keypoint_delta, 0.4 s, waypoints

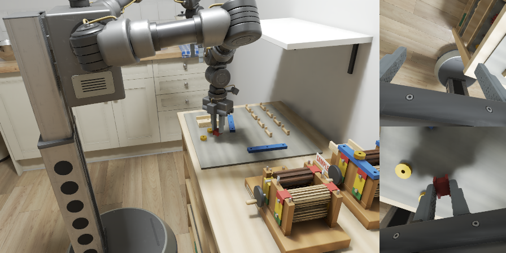R 83 514 965, 0 100 0, 74 0 -67, 23. L 19 356 1444, 0 100 0, 32 0 -95, 110. Base. Camera 575, -2 46 89, 100 5 0

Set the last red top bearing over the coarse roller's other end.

R539443350514500479487501521 L500499499500500500500500500 B500500500
